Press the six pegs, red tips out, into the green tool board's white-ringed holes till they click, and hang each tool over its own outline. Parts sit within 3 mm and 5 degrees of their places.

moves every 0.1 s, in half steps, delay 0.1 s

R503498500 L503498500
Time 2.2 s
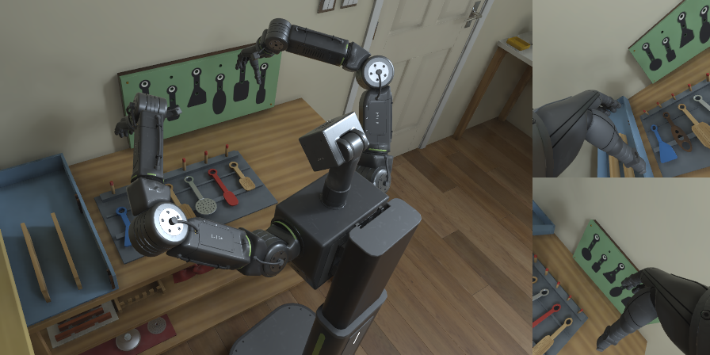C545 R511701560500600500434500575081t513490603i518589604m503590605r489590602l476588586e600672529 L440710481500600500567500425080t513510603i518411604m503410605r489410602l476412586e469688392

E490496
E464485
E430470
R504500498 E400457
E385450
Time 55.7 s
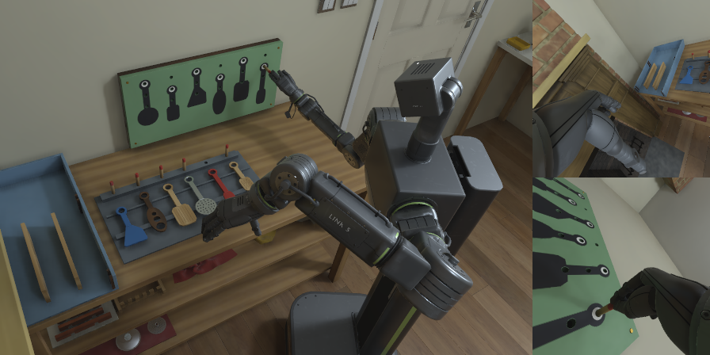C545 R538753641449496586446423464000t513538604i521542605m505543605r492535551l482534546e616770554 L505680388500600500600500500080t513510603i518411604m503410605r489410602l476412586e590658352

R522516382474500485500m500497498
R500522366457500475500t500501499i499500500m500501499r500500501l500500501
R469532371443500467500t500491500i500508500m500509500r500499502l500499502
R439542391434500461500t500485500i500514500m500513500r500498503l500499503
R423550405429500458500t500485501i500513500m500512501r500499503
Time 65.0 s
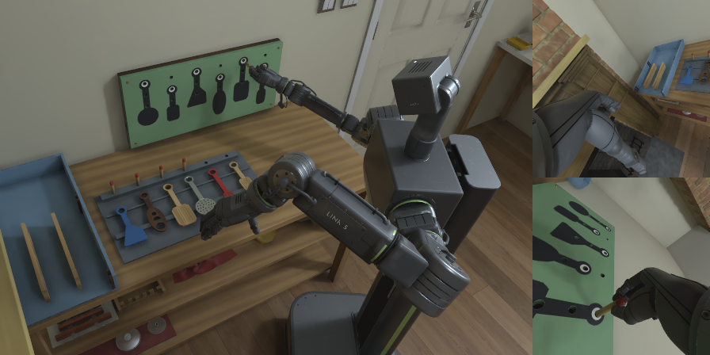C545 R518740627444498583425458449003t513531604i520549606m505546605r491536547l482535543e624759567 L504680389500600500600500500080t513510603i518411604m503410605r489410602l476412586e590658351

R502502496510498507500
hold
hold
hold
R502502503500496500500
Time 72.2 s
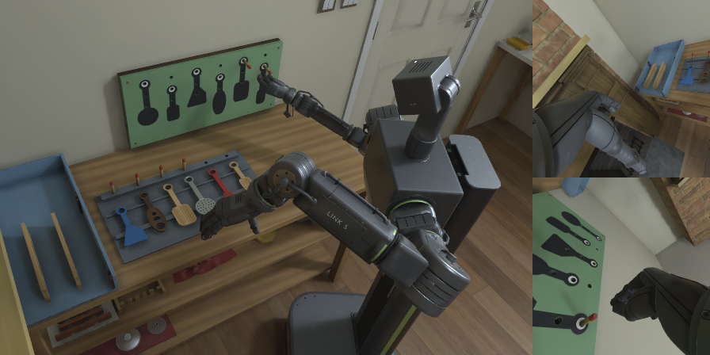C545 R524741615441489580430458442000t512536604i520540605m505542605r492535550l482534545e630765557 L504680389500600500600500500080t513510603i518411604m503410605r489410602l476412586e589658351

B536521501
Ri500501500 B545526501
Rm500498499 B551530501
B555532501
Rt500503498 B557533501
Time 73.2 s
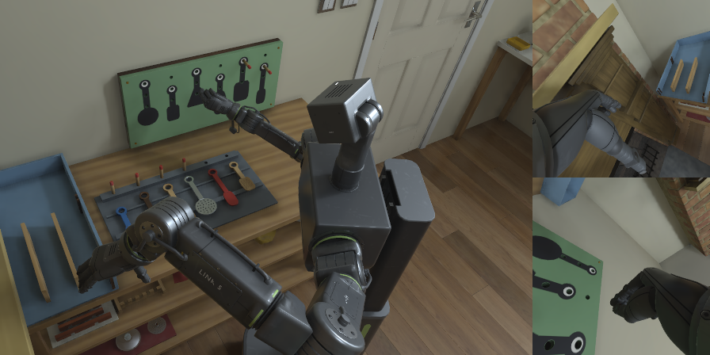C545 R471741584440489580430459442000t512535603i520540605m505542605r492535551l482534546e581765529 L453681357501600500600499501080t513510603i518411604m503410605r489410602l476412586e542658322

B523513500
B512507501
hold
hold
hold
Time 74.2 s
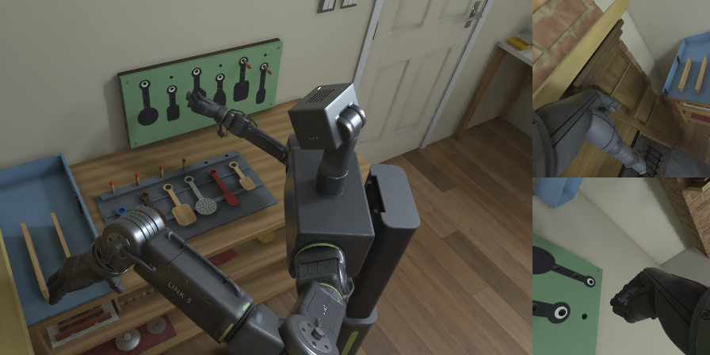C545 R463741579440489579430458442000t512535603i520540605m505542605r492535551l482534546e570765523 L445680353501600500600499501080t513510603i518411604m503410605r489410602l476412586e531658316

hold
hold
hold
R501510492488500497500t500502499
R502520486473502493500t500498500i501506501m500504500r500500501l500500501
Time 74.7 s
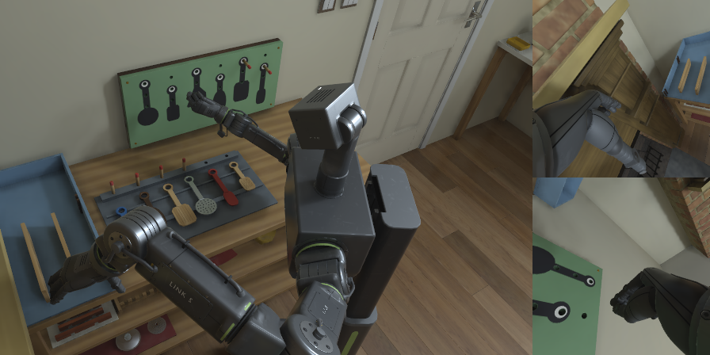C545 R463741579440489579430458442000t512535603i520540605m505542605r492535551l482534546e570765523 L445680353500600500600500501080t513510603i518411604m503410605r489410602l476412586e531658316

R501534477456502487500t500490501i502513502m500511501r500500502l500499502
R499544471443504482500t500486501i502518502m500515501l500499503
R497552468433506479500i501512500
R497558465428510475500i499510498r500500502
R496562464424512473500i499505499l500500501
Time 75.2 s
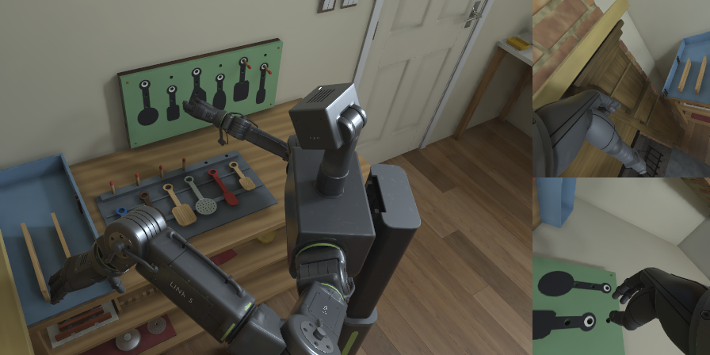C545 R463751575443523579424448461020t512522604i522554606m505556606r492535553l482533549e574762525 L446680353500600500600500501080t513510603i518411604m503410605r489410602l476412586e531658316

R496564464423512472500i499503500
R495562466425514471500r500500501
R494564467426514469500t501501500i499499499r500499501
R494564467428516468500
R494564467428518465500m501500500
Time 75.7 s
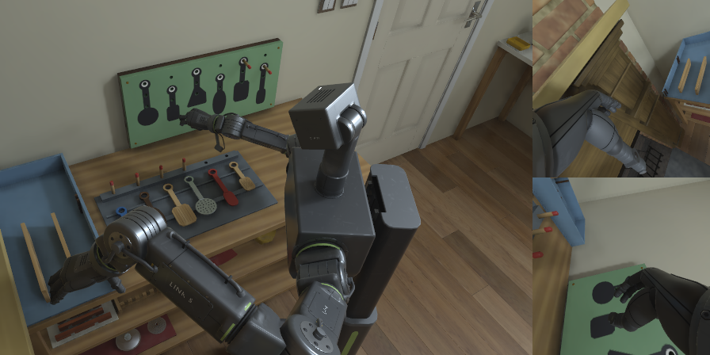C545 R462766567460571558412453496023t512521604i520557605m505557606r492534555l482533550e573756532 L446680353500600500600500501080t513510603i518411604m503410605r489410602l476412586e531658316

R494564467430520464500
R492564469431520463500
R493564470434518464500
R494562475440518464500
R498556480453514470500
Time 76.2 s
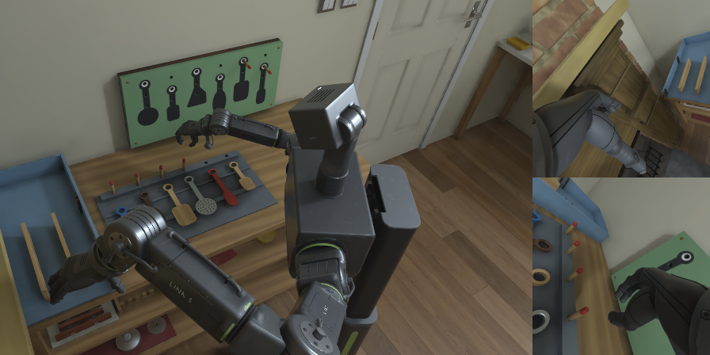C545 R461781559487597519405483525022t513522604i520557605m506557606r492534555l482533550e563753537 L446680353500600500600500501080t513510603i518411604m503410605r489410602l476412586e531658316

R498546487468510479500
R499534491482504488500
R501520494
hold
hold
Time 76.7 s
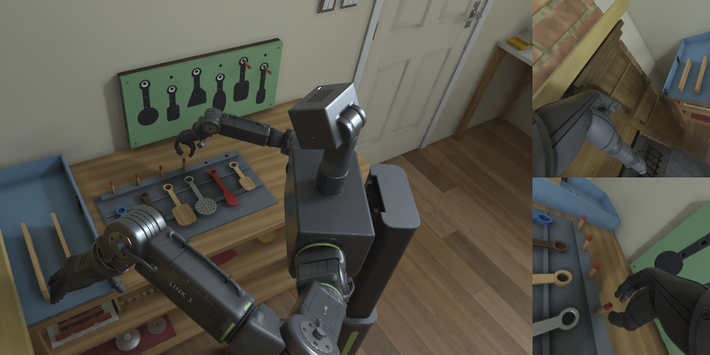C545 R460789556500600500405500532022t513522604i520557605m506557606r492534555l482533550e556752539 L446680353500600500600500501080t513510603i518411604m503410605r489410602l476412586e531658316

hold
R498516501500502500500
R494534502
R494546502
R497546500t500501500i500499500m500496499
R500534500t500504500i500497500m500494499
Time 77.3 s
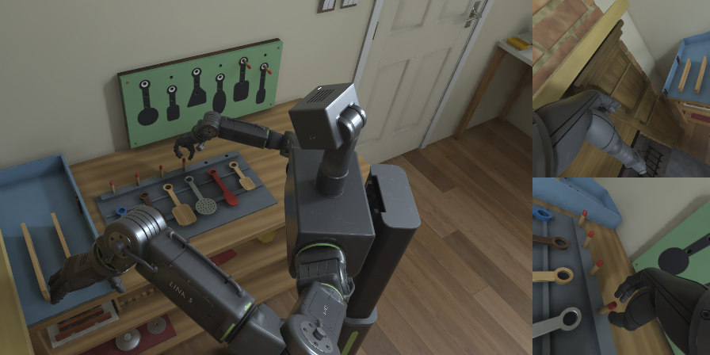C545 R460794556500600500406500533022t513522604i520557605m506557606r492534555l482533550e555754537 L446680353500600500600500501080t513510603i518411604m503410605r489410602l476412586e531658316

Rm500494500
Ri500497500m500495500
Rt500503500i500496500m500495500
Rt500503500m500495500
Rt500503500i500496500m500495500
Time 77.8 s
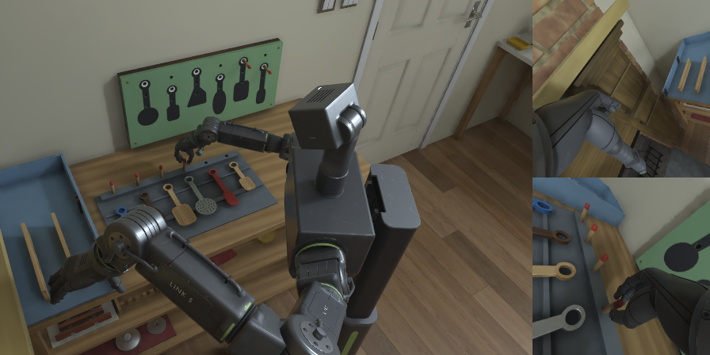C545 R459798557500600500406500533013t513526604i520553605m506549605r492534555l482533550e555755536 L446680353500600500600500501080t513510603i518411604m503410605r489410602l476412586e531658316

Rt500503500i500496500m500495500
Rt500503500i500496500m500496500
R502488499t499500500i500501500m499499500
R502466499t500505498i500499499m499498498
R506446505504500502500t501510497i499497499m499497498r500500498l501501498
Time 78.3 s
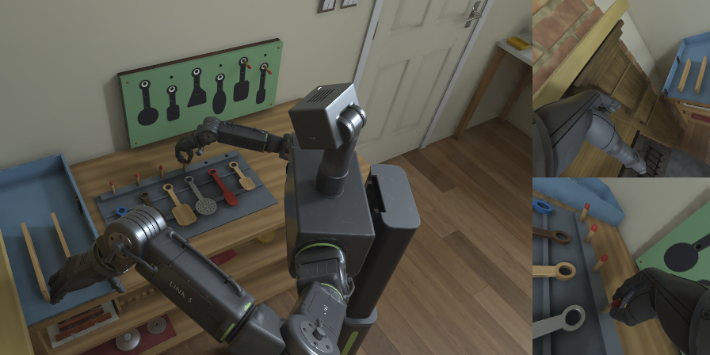C545 R459798557500600500406500533006t513528605i520549605m506543606r492534555l482533550e555755536 L446680353500600500600500501080t513510603i518411604m503410605r489410602l476412586e531658316

R514432512510500507500t501511496i499495498m500495497
R530430528523500515500t501509497i499494498m500497498r500500497
R548432549540500525500i498491497m500498499l500500498
R565436569556500533500t501506498m500498499r500500498
R574438582568500540500r500500498l500500498
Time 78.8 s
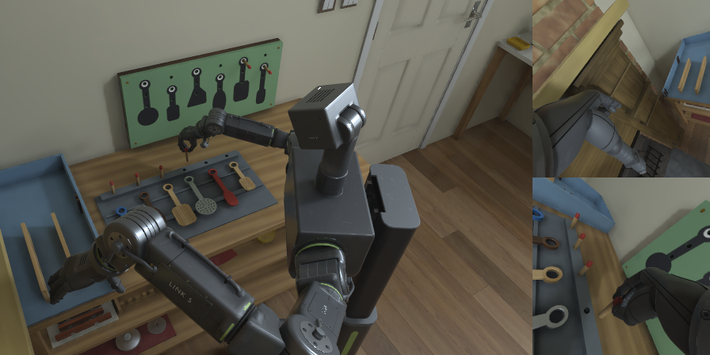C545 R463786561493599511406490532001t512532603i520551605m505540603r492534552l482534547e562753538 L445680353500600500600500501080t513510603i518411604m503410605r489410602l476412586e531658316

R582438589573500543500t502507498i499492497r500500498l500500498
R583438591576502544500
R584438592576502544500t502508498r500500498l500501498
R585440594576502544500
R585442594576500544500
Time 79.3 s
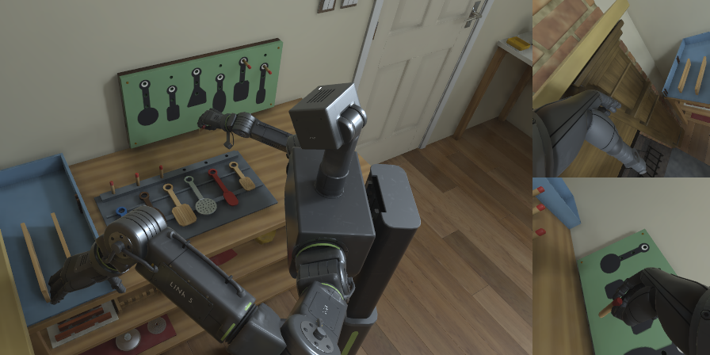C545 R477772580466576555415450518001t512531603i520549605m505539603r492534550l482534545e581757527 L446680353500600500600500501080t513510603i518411604m503410605r489410602l476412586e531658316

R583444595577500545500r499501499l500501499
R581448592576502544500
R577450590573502543500
R563460580563502536500
R542472566547502528500m500498500r500501499
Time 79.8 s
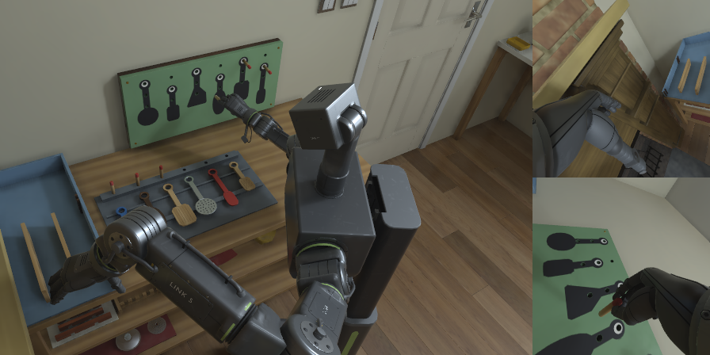C545 R492758601450525583436425484001t512531604i520550605m505539603r491535548l482535543e583764517 L446680353500600500600500501080t513510603i518411604m503410605r489410602l476412586e531658316

R522482548529502516500
R509488530
R503494515505500504500
R502496506
R502498503
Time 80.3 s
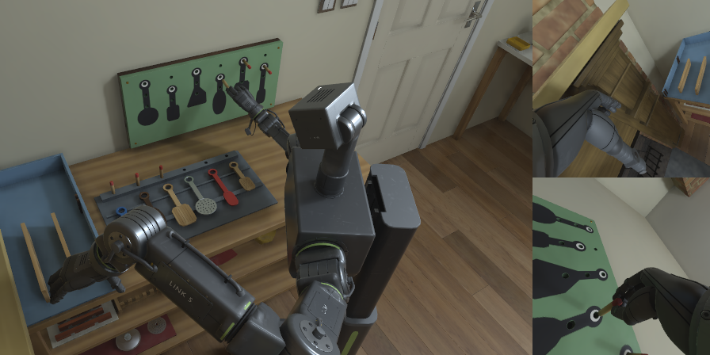C545 R497754611448500586445423467000t513531604i520549605m505539603r491535547l482535543e575765521 L445680353500600500600500501080t513510603i518411604m503410605r489410602l476412586e531658316

hold
hold
hold
R500498510496494498500
R498498521494488495500
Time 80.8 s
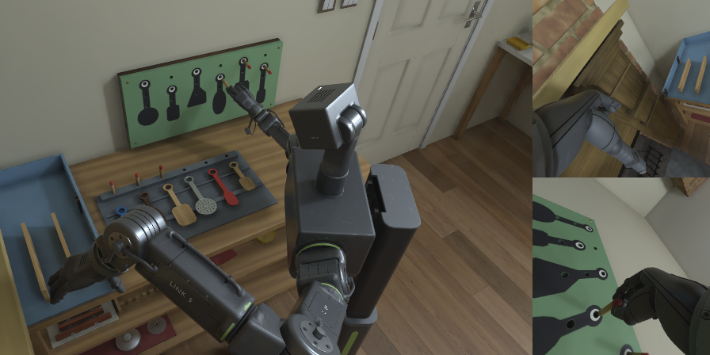C545 R497754611448500586445423467000t513531604i520549605m505539603r491535547l482535543e575765521 L446680353500600500600500501080t513510603i518411604m503410605r489410602l476412586e531658316

R495498524
R494496519496494498500
R495494514
R495492511
R494494512
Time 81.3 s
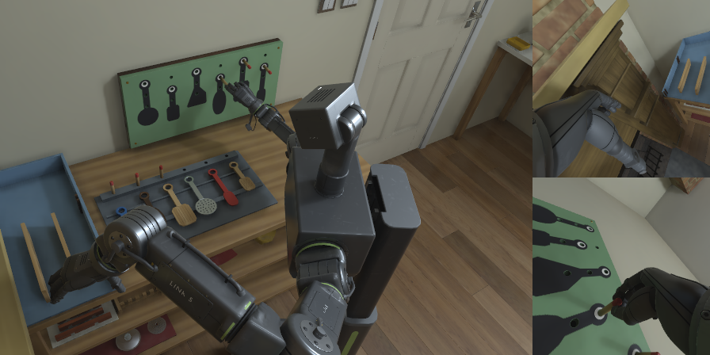C545 R496753615444504583445423467000t513531604i520549605m505539603r491535547l482535543e575760526 L446680353500600500600500501080t513510603i518411604m503410605r489410602l476412586e531658316

R494496512
R494498512
R495498511t502509497i498491497m499498499r500501499
hold
R499500506
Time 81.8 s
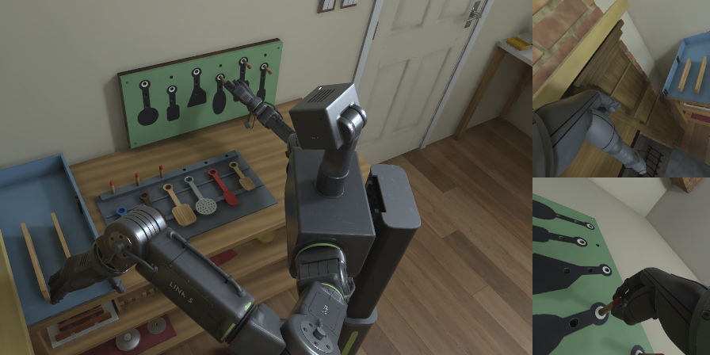C545 R494753617444504583446423466000t512531604i520549605m505538603r492536547l482535543e573759529 L446680353500600500600500501080t513510603i518411604m503410605r489410602l476412586e531658316

hold
hold
R496502508t503511496
R494502512t502510497i499492498m500498499
R492502513t501503499i500497499m500499499
Rt500499500i500500499m500501500
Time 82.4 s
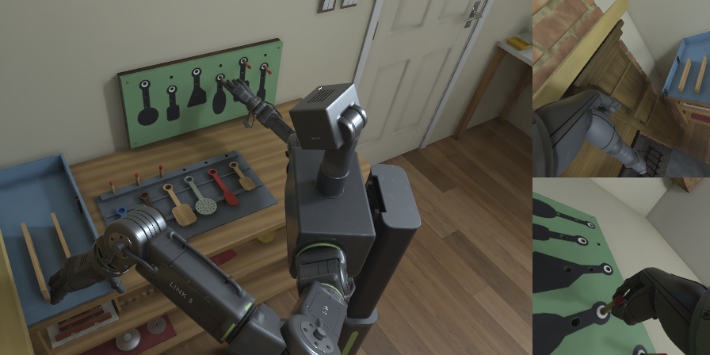C545 R494753619444504583445423467000t512531604i520549605m505538603r492536547l482535543e571759530 L446680353500600500600500501080t513510603i518411604m503410605r489410602l476412586e531658316

R501500502t500498500i499501499m500502500
R505504496t500498500i499502500m500503500
R507506490t500494500i500506500m500510501r500499502l500499502
R510504483t500493501i500507501m500515502r500499503
R516500474i500504501m500513502r500497504l501498504
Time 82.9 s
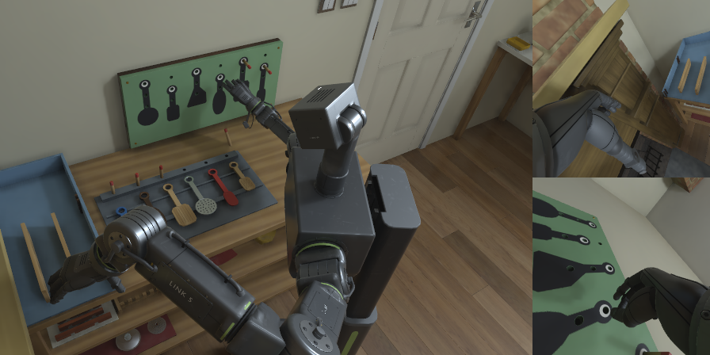C545 R494754619444504583445423467009t512527604i520553605m505545604r492536548l482535544e571759530 L446680353500600500600500501080t513510603i518411604m503410605r489410602l476412586e531658316

R519498464m501508501r500499505l500499503
R518498467l500500503
R513498473t500505500i500496500m500497500r500500504l500499503
Rt500507500i500493500m500495501r500500503l501499503
R504498495m500495500
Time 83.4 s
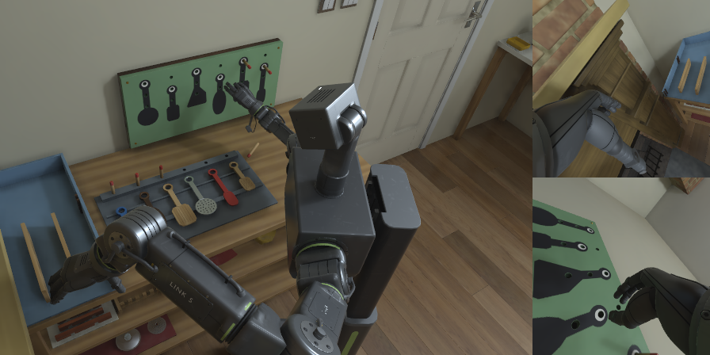C545 R496754613444504583445423467016t512525605i520554606m505554605r492534554l482533549e575761525 L446680353500600500600500501080t513510603i518411604m503410605r489410602l476412586e531658316

Rt500506500i500493500m500495500
R501498502t500505500i500493500m500494500
Rt500505500i500493500m500495500
Rt500506500m500494500
Rt500504499i499495499m500498499
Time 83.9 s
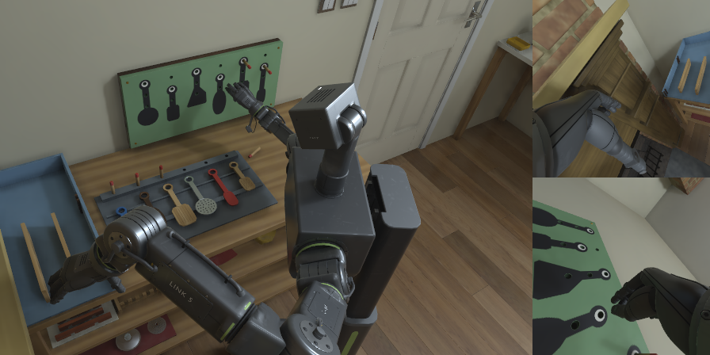C545 R496754613444504583445423467000t512533605i520544606m505545606r492534555l482533550e576761525 L446680353500600500600500501080t513510603i518411604m503410605r489410602l476412586e531658316

Rt501510497i499495498m500495498r500500499l500500499
Rt501506498i499498499m500497499r500500498l500500498
Rr500500497
Rl500500498
Rl500501498
Ri500497499
hold
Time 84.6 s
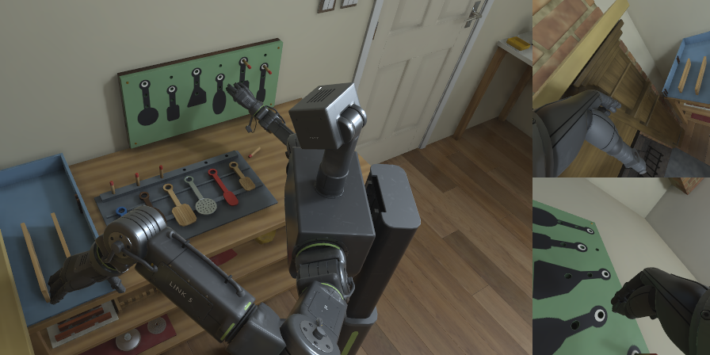C545 R496754613444504583445423467000t512536605i520542605m506543606r492534552l482534547e576761525 L446680353500600500600500501080t513510603i518411604m503410605r489410602l476412586e531658316

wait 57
R519498472
R535498445
R546498427
R546498427
R531498448
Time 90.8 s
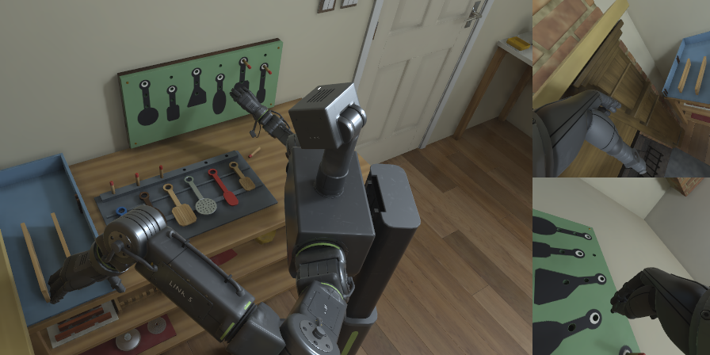C545 R501754605444504583445423467000t512536605i520542605m506543606r492534552l482534547e581763519 L446680353500600500600500501080t513510603i518411604m503410605r489410602l476412586e531658316

R517498473
hold
hold
hold
hold
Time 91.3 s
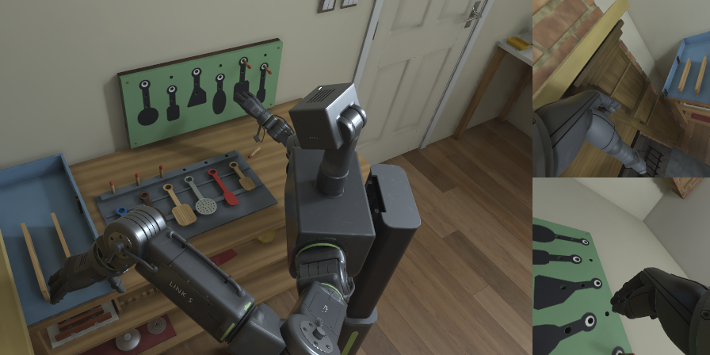C545 R504754600444504583445423467000t512536605i520542605m506543606r492534552l482534547e586764513 L446680353500600500600500501080t513510603i518411604m503410605r489410602l476412586e531658316

hold
Rt500504499i499499500
Rt500495501i501508502m499495496
Rt500480503i499526503m498489482r500500501l500500501
Rt498464501i497538501m499490468r500500502
Rt500462498i493539497m500497464
Rt501472496m501504476r500500502l500500501
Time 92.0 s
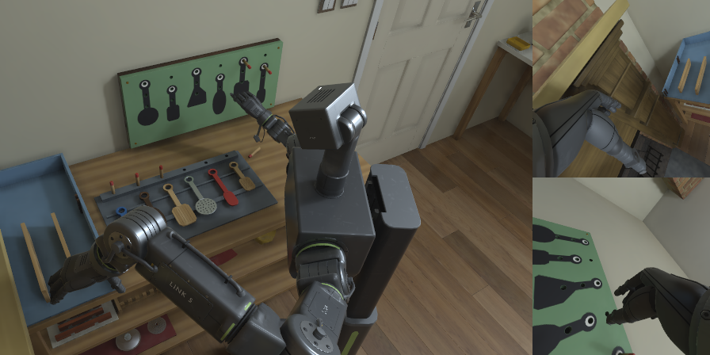C545 R504754600444504583445423467026t512511607i519569609m504531580r492534554l482534548e586764514 L446680353500600500600500501080t513510603i518411604m503410605r489410602l476412586e531658316

Rt501484496i495513496m501504489l500500501
Rm501502496l500500501
Rt500497499
hold
Rl501499501
R502500499t500504501i500498500
R505508496490500497500t500510500i500493499
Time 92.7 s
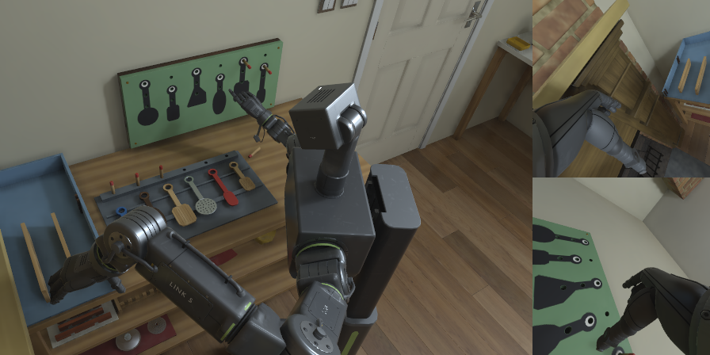C545 R504754600444504583445423467059t513489603i513586605m505536562r492534555l482533549e586764514 L446680353500600500600500501080t513510603i518411604m503410605r489410602l476412586e531658316

R511522492480504492500t500514495i500488491
R519540489465508486500t500514489i500490490
R526554484450512479500t500511487i500491487
R529566482440514474500t501510491i501491493
R533574481435516471500t501511496i501490496
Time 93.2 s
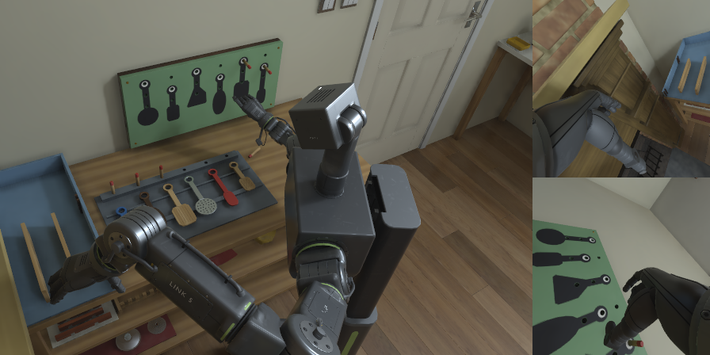C545 R506760599448521582439423481034t513507595i513571595m505536562r492534555l482533550e591763511 L446680353500600500600500501080t513510603i518411604m503410605r489410602l476412586e531658316

R533580481432518468500t501510499i501491499
R533582481433518465500t500504500i500495500
R532584482433520462500i500495500
R532584482435520461500
R533584484435520458500t500501500i500498500
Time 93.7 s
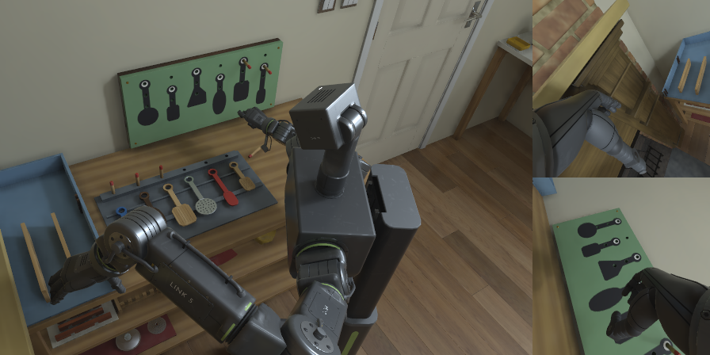C545 R513778595467567566424440524017t514518591i514559592m505536562r492534555l482533550e602753513 L446680353500600500600500501080t513510603i518411604m503410605r489410602l476412586e531658316

R533586484437520457500t500504500e498440566
R531584485440518457500t500501499i500498499e481464556
R527580486444518457500i500500499e466492545
R522570489454512464500t500501499i500499499e461512528
R514558492466508473500t501505499i501496499m500500499r500500499l500500499e464518519
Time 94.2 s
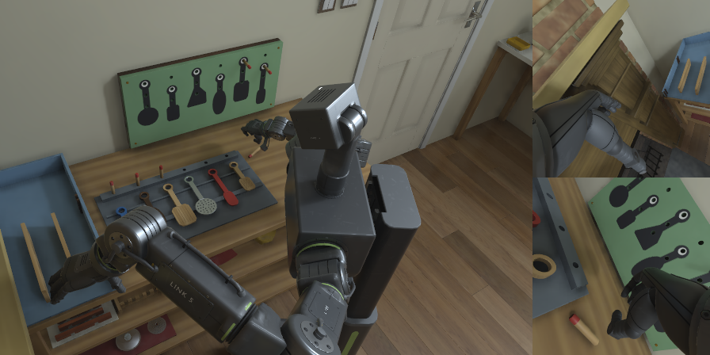C545 R520797591499595532417481553014t514519590i514556591m505536562r492534555l482533550e601743525 L446680353500600500600500501080t513510603i518411604m503410605r489410602l476412586e531658316

R508542494t501509498i501492498m500500497r500500497l500500498e475514510
R505526496491502491500t500500501i499502501m500500499r500500499l500500499
R503512498t500498501i499504501m500500501r500500501l500500501
R503506498
hold
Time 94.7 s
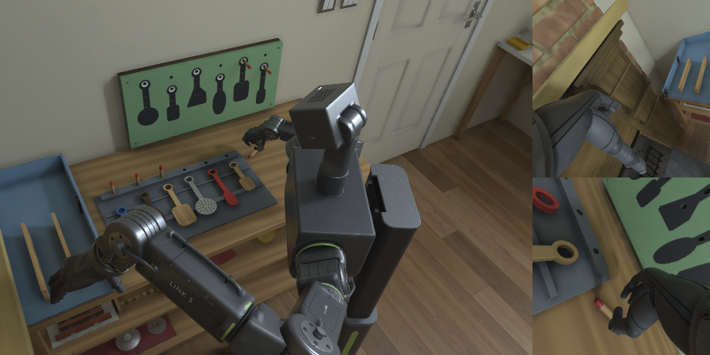C545 R523806589512598517418500558010t514523590i515555591m505536561r492534554l482533549e596746527 L446680353500600500600500501080t513510603i518411604m503410605r489410602l476412586e531658316

hold
hold
R503516500500502503500
R503534500500504503500
R503544500
